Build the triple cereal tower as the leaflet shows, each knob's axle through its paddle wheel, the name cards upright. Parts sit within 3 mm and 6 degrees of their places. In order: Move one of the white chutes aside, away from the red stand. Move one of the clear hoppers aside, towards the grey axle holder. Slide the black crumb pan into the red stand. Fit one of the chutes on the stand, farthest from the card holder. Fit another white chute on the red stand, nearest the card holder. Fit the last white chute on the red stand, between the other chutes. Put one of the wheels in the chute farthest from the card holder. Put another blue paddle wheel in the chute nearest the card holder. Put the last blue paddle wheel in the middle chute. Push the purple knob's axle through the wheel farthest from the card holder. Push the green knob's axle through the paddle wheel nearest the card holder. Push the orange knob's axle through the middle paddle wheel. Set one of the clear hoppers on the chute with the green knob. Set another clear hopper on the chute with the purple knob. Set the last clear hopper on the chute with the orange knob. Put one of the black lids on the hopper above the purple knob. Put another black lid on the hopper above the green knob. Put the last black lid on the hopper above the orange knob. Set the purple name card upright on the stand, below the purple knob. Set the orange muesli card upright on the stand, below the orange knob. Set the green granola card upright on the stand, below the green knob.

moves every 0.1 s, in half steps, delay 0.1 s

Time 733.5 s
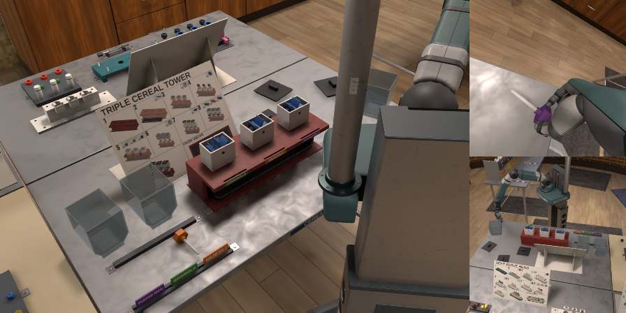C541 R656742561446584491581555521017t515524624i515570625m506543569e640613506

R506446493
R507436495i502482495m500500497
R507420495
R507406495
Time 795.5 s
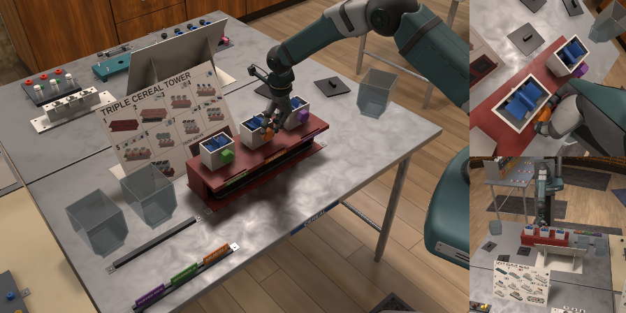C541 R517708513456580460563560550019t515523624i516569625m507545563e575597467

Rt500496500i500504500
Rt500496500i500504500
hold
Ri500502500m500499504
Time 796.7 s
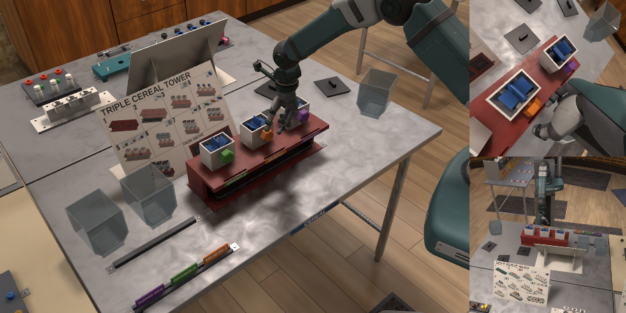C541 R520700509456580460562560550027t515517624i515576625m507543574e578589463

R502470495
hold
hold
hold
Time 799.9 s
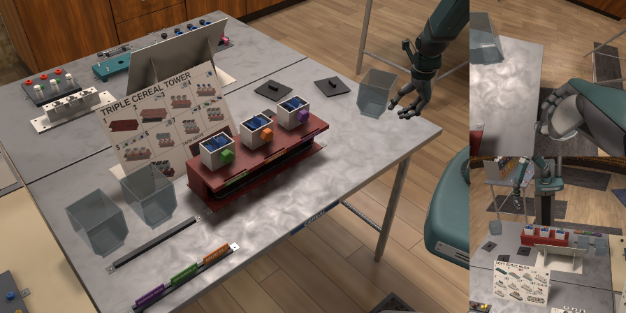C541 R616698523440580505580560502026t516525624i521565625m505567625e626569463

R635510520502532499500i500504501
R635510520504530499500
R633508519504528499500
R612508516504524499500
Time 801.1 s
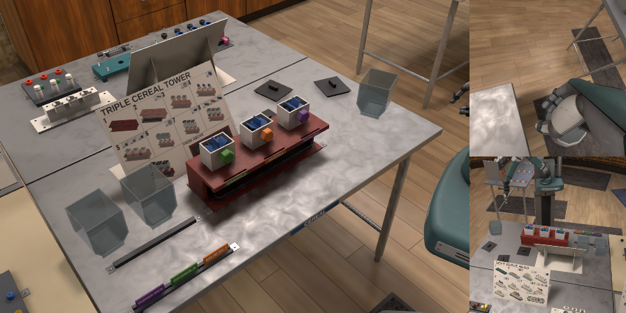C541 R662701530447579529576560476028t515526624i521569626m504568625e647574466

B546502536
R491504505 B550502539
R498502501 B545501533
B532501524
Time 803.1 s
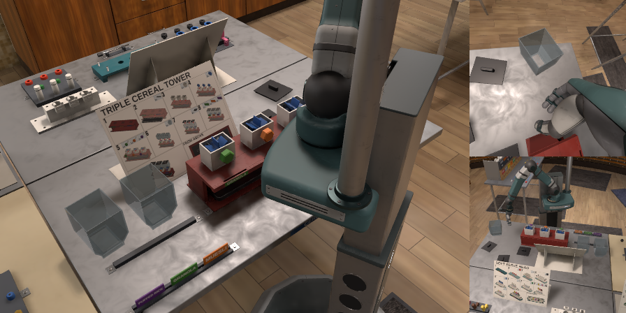C541 R573701576446580525579559481028t515526624i521569626m504568625e565573510

hold
hold
hold
hold
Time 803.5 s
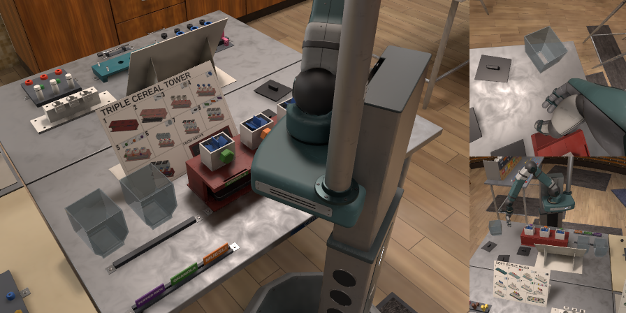C541 R571701578446580525579559481028t515526624i521569626m504568625e561573512

hold
hold
hold
R544498503501506504500
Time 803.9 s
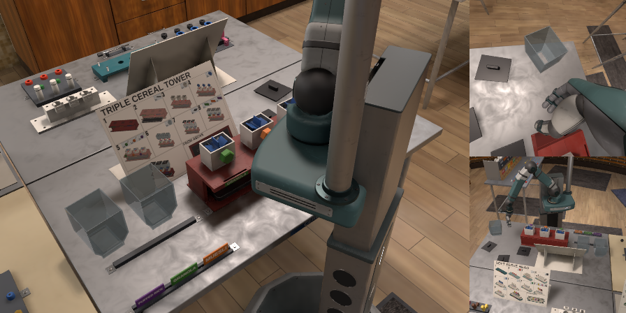C541 R570701578446580525579559481028t515526624i521569626m504568625e561573512

R580492509503514503500
R616488513503520503500
R628484512503522503500
R637484513504522500500
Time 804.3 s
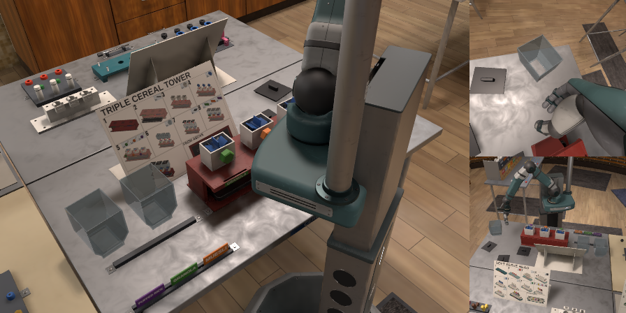C541 R583699580449580530577559475028t515526624i521569626m504568625e566575512

R639486513504522500500
R640492510504520500500
R638496509504518500500
R626504507504516500500
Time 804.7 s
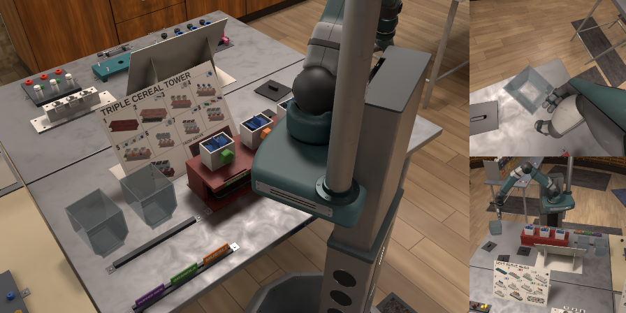C541 R610696584455580539573558464028t515526624i521569626m504568625e578580512

R608516505504514500500
R573536503
R540550498504504500500
R516538496
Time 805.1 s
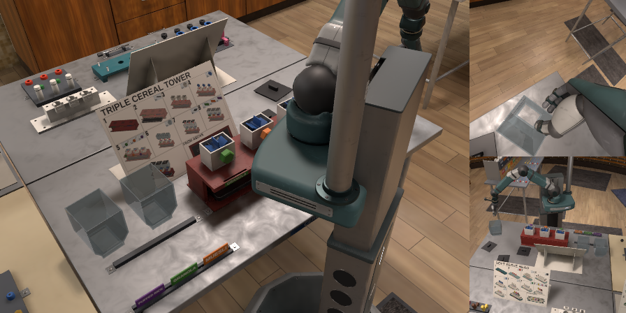C541 R630699587459580544570558458028t515526624i521569626m504568625e588590515

R509516495
hold
R508502493
hold
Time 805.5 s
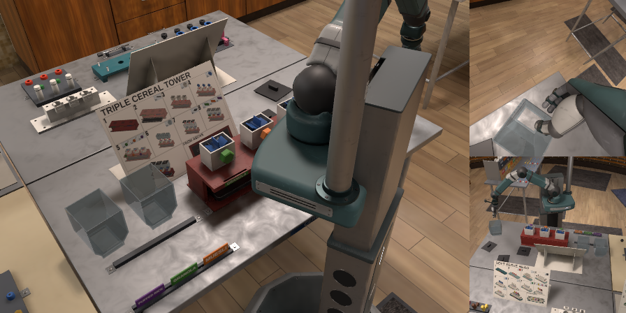C541 R632703587460580545570558458028t515526624i521569626m504568625e589592516

hold
R506526493
R506548493
R508560493501500504500
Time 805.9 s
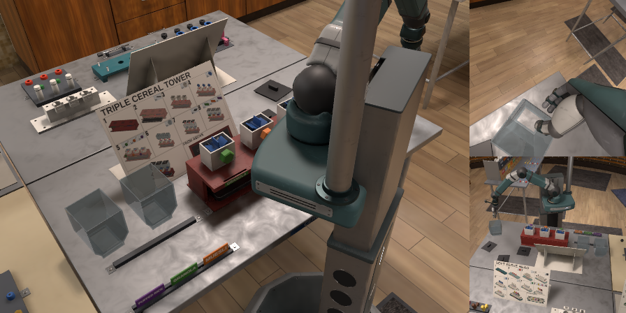C541 R632706587460580545570558458028t515526624i521569626m504568625e590593516

R509554495
R508542493
R506532493
R506526493
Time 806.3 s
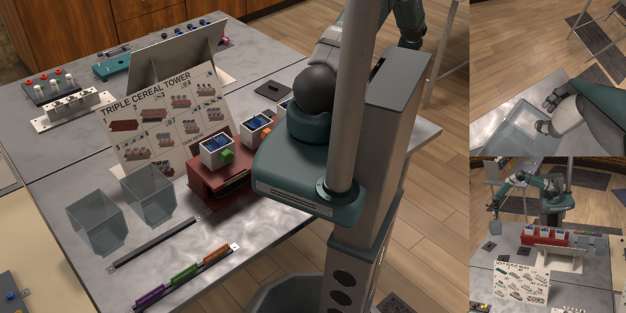C541 R632716587460580544569558458028t515526624i521569626m504568625e592599519

R506524493
R507516495
hold
hold
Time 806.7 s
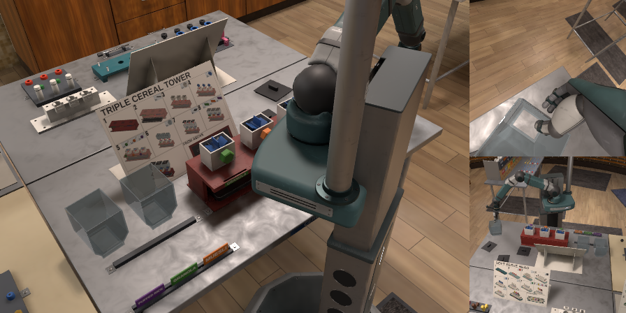C541 R632720586460580545569558458028t515526624i521569626m504568625e593602520

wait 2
Rt500504501i500494500m500496501
hold
Rt500505500i500494500m500495500
Rt500506500i500494500m500494500
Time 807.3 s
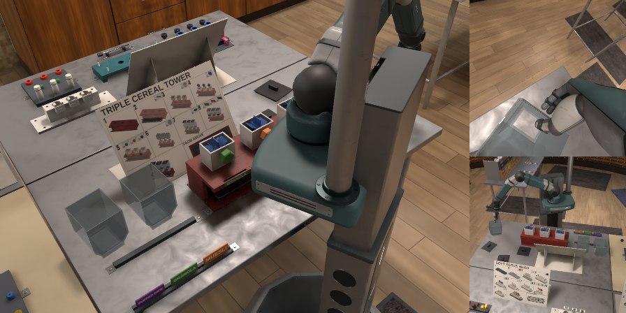C541 R632720586460580545569558458020t516529625i521563626m505565626e593602520

Rt500506500i500494500m500494500
Ri500494500m500495500
Rt499500500i500493500m500494500
Ri500493499m500499499
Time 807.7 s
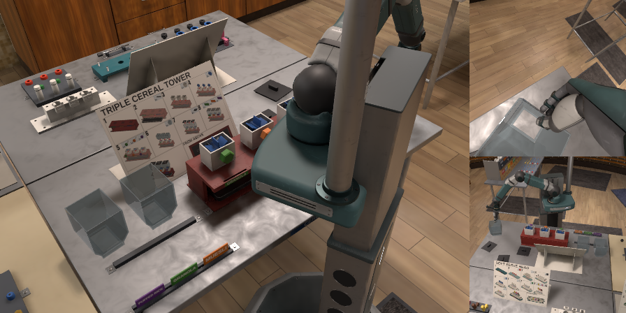C541 R632720586460580545569558458010t515533625i521557626m505559626e593602520

Rt500507498i500497498m500498498
Rt502517495i499494497m500497498
Rt502524492i499490495m500494498
Rt502522492i499487495m500492497
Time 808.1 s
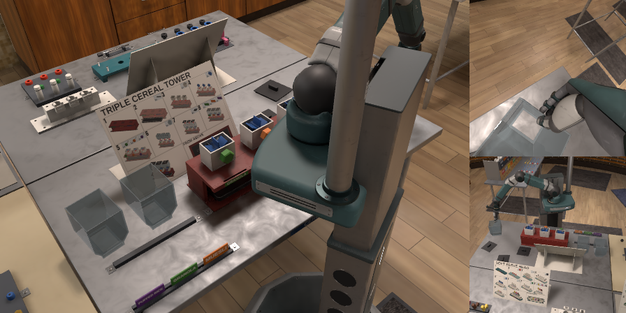C541 R632720586460580545569558458004t516537624i521555626m504558625e593602520

R507498495t502515494i499485494m500491496
R507478495
R507456495t502515494
R507446495
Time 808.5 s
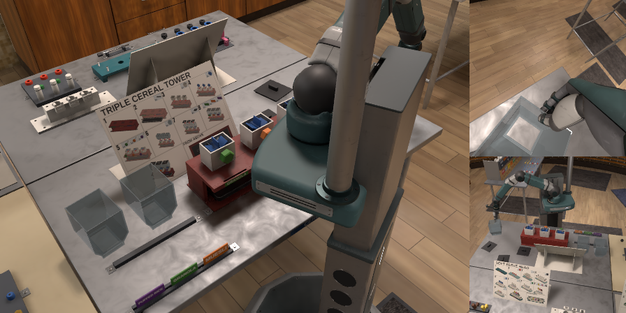C541 R632717586460580545570558458000t515539623i520554625m504556625e593601519

R504450494
R505468496
hold
R505500496
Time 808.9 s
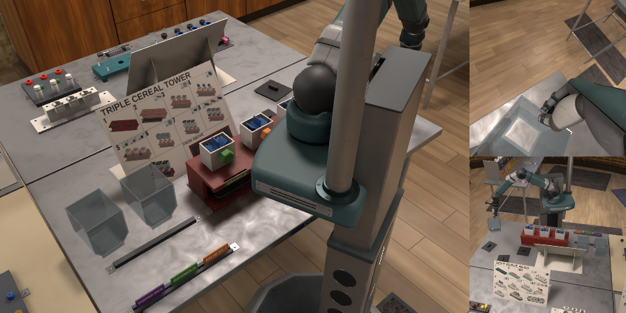C541 R632708586460580545570558458000t515539623i520554625m504555625e590595517

hold
hold
hold
R479482484501492504500
R449460472499482503500
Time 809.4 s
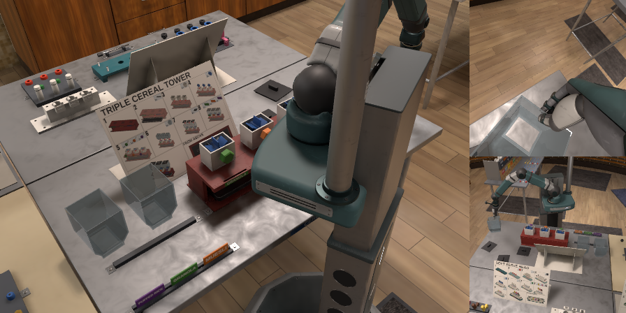C541 R632708586460580545570558458000t515539623i520554625m504555625e590595517

R424438462499472503500
R409432457499468503500
R405428456497466503500
R402428455497464503500
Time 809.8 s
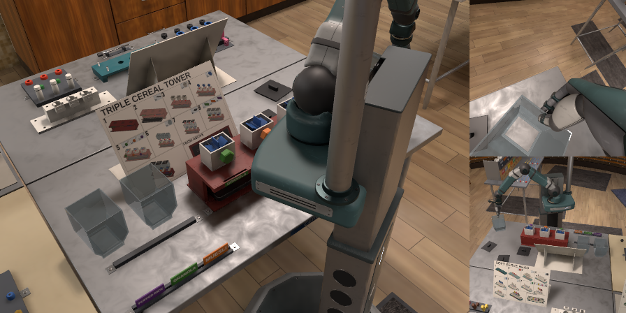C541 R617698580454581536576557469000t515539623i520554625m504555625e582582511

R404426454497462503500
R402426455495462504500
R402428455495460504500
R403434457497460503500
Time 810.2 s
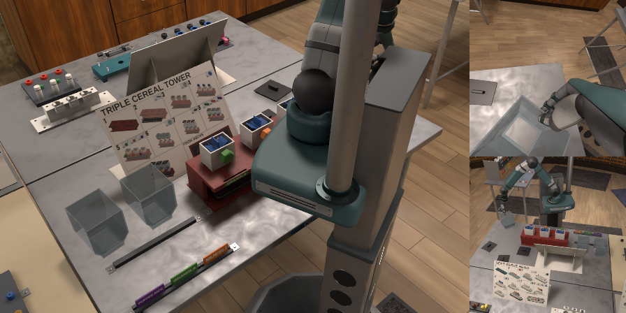C541 R596683571447582521582556487000t515539623i520554625m504555625e568567500

R405442456497458503500
R408450457497460503500
R410458458499460503500
R412466458499460503500
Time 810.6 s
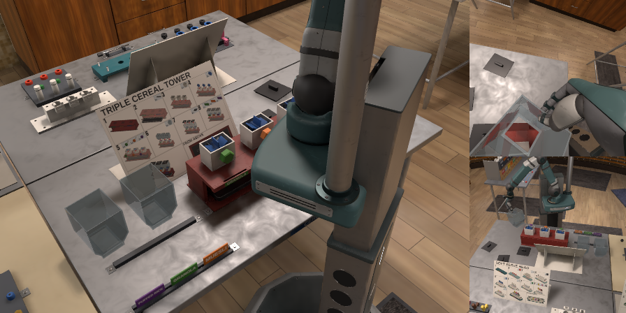C541 R576671562444583504583555509000t515539623i520554625m504555625e556559487

R415474459499458503500t501515494
R417478460499458503500
R420482463501460502500
R423486464501460502500
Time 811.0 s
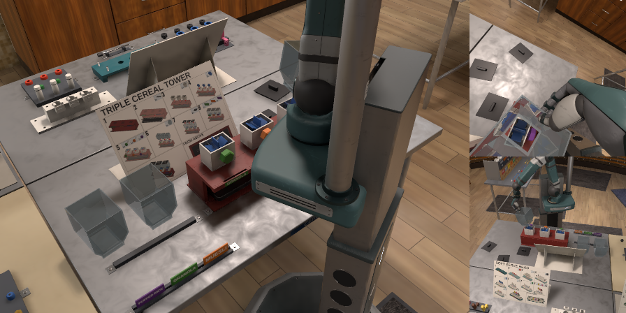C541 R558665553446583488578555531000t515539623i520554625m504555624e549555475

R425490464501460502500
R427492465501460502500
R430494466501460502500
R433494467501460502500
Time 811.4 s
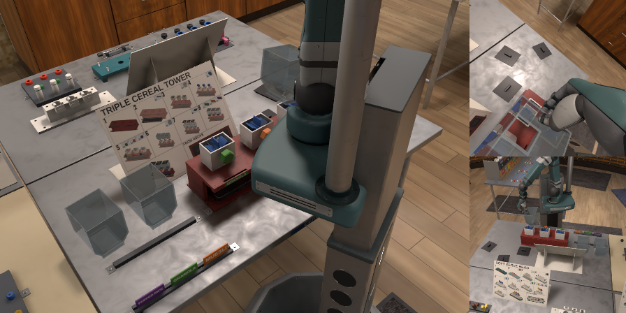C541 R541663546453584474567553552000t515539623i520554625m504555624e545554466

R433496469499460503500
R434496471501460502500
R436498470501460502500
R436498470501460502500
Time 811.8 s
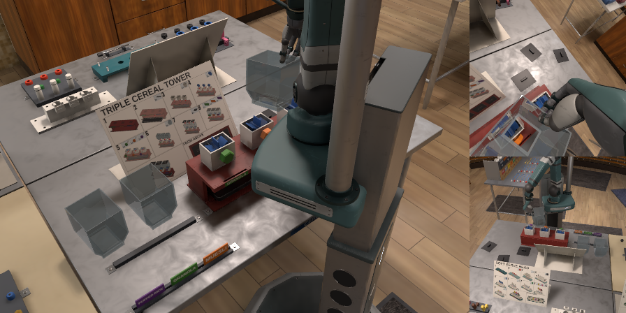C541 R527662539463585463550552569000t515539623i520553625m504555624e544554461

R436498470501460502500
R436498470501460502500
R438498470501460502500
R438498470501460502500
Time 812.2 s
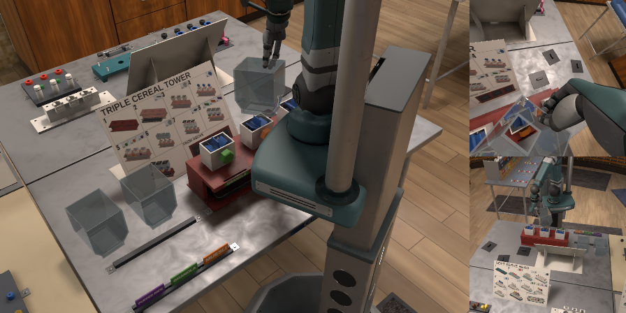C541 R514662533475586455529551581000t515539623i520553625m504555624e545554458

R436498470501460502500
R434498471501460502500
R434498471501460502500
R435498468501460502500
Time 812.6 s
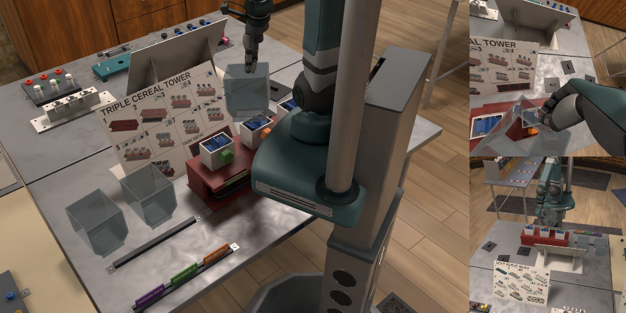C541 R501661527489586451506550587000t515539623i520553625m504555624e545554458

R433498467501460502500
R432498465501460502500
R430498466501460502500t500514495i500486494m501493496
R429498464501462502500
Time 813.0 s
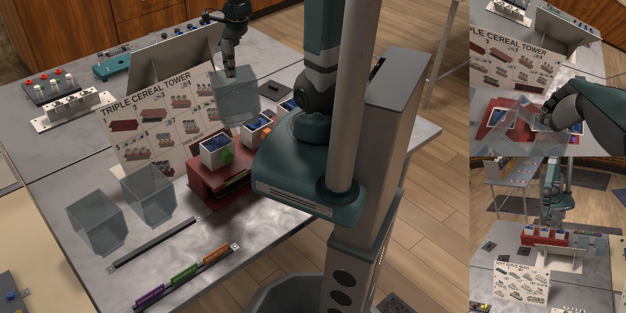C541 R488661521503587451481548585000t515539623i520553625m504555624e544554460

R427500463503462501500
R428506460503462501500
R431518464503464501500
R443532468500470500500t501516494i497489494
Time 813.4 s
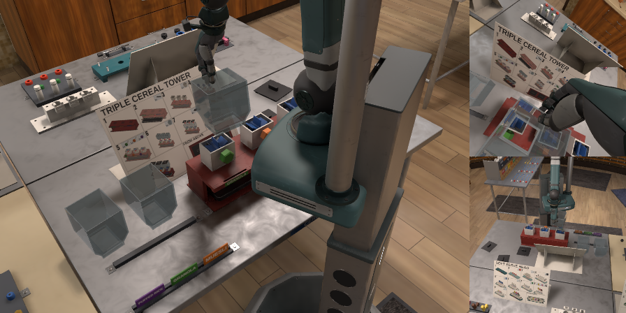C541 R474661515516588456459547578000t515538624i523552625m505554624e540554464

R465546479500482500500
R485550488
R498534494
hold
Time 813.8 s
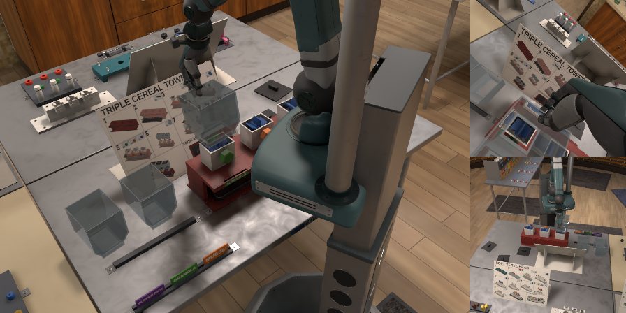C541 R466670511522588459448546572000t515539624i521552624m505554624e532555469

hold
hold
hold
hold
R505504507497500499500
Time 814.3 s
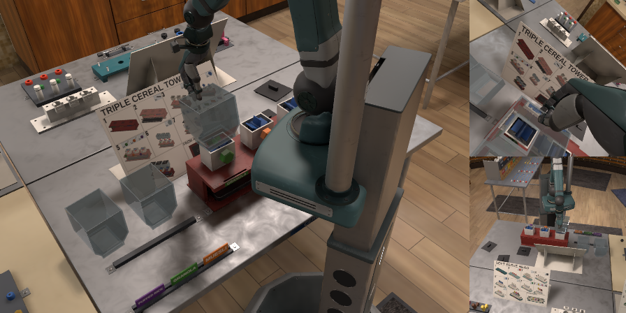C541 R466671511522589459448546572000t515539624i521552624m505554624e531555470

R506508515497500497500
R505514513
R502514506t502516494i499488495
R504510499
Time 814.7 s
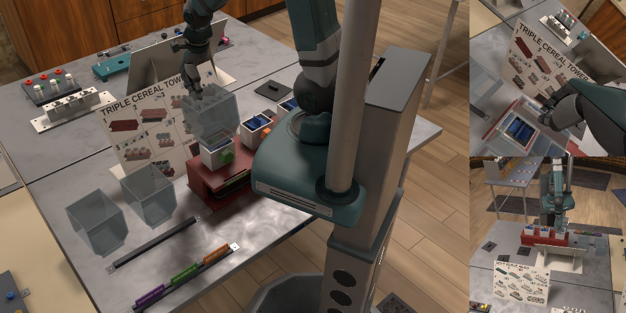C541 R466673513523588458449548572000t515539624i521552624m505554624e529556472

R506506498
R510504498
R511502500
R508502499
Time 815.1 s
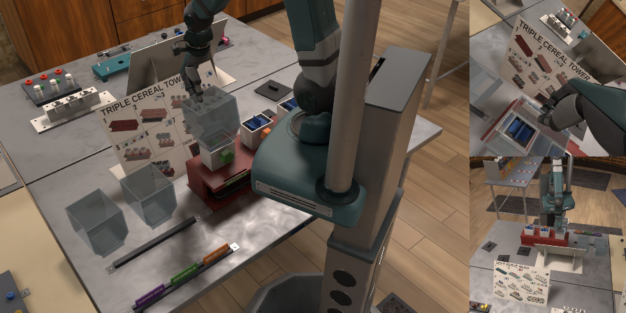C541 R467675513523588458449548572000t515538624i521552625m505554624e528556473

R508504499500498500500
R508504497
R509504497501500504500
R512500493505500509500
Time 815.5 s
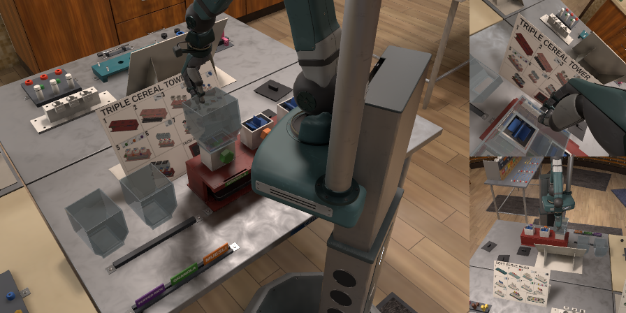C541 R468675512524588459448547571000t515538624i521552625m505554624e529556472

R518496491509500514500
R518498491508500510500
R515504494504500505500t503516494
R510506498501500502500
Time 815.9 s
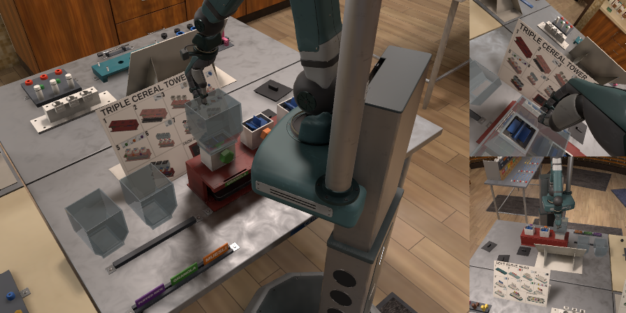C541 R470675511517592464446540574000t515538624i521552625m505554624e533555469

hold
hold
hold
R504502500500500500500t502512496i499491496m500496498
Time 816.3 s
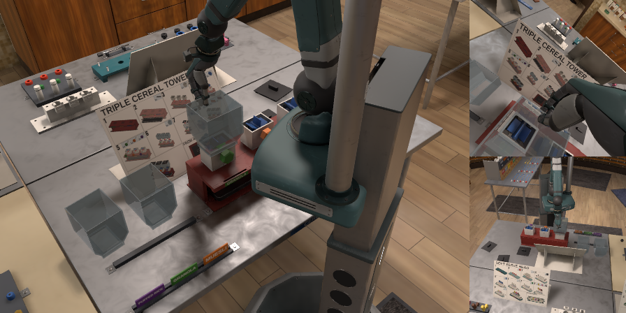C541 R470676511516592464445538574000t515538624i521552625m505554624e534555468

Rt501504499i500497499m500499499
Rt500499500i500501500m500501500
Rt500497500i500503500m500503500
Rt500495500i500505500m500505500
Rt500491500i500512500m500509501
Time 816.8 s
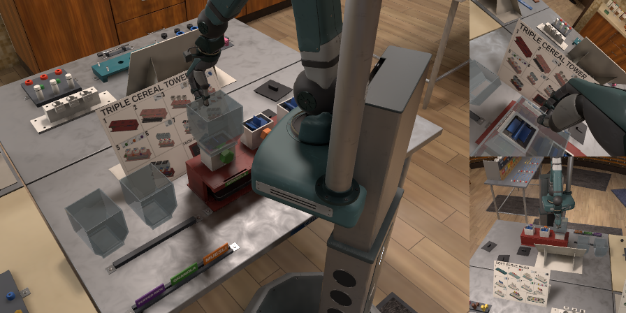C541 R470676511516592464445538574003t515536624i522554625m505555624e534555468

Rt500493500
Rt500496500i499507500m499506501
hold
Ri500500501
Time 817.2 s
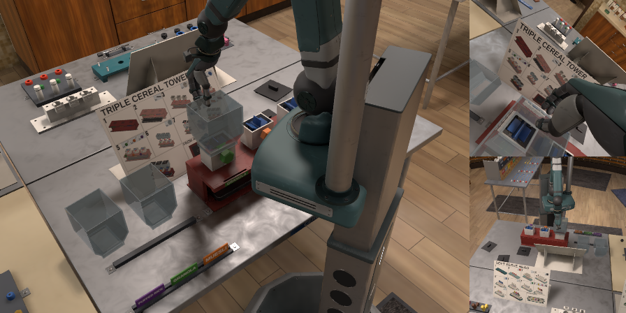C541 R470676511516592464445538574021t515529624i521565625m505564625e534555468

R504496500
R504482500
R504464500
R504454500
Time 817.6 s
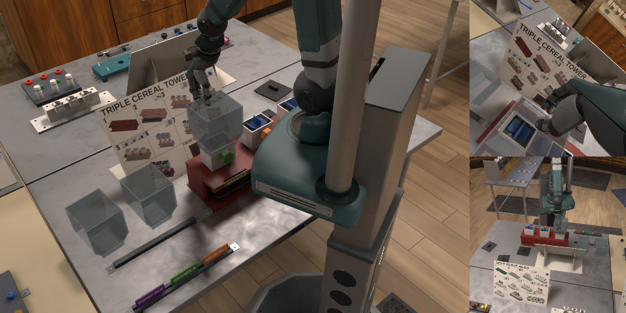C541 R470675511516592464445539574022t515528624i521565626m504565625e535554468

R504452500
R503452501
R503452501
R504470500
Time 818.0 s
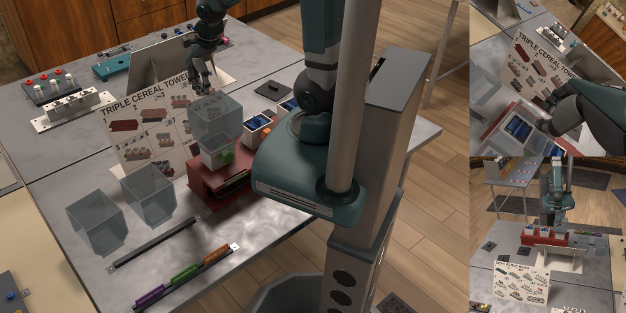C541 R470665511516592464445538574022t515528624i521565626m504565625e541554463

R504488500
hold
hold
hold
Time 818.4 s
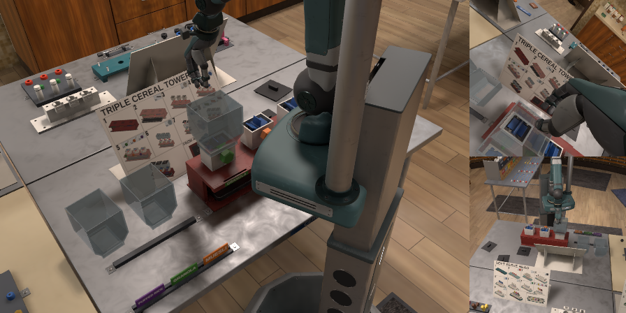C541 R470661511516592464445538574022t515528624i521565626m504565625e543554461

hold
R484500491500490500500t500497500i500503499m500503500
R461500480501476497500
R436502466500462496500i500503500
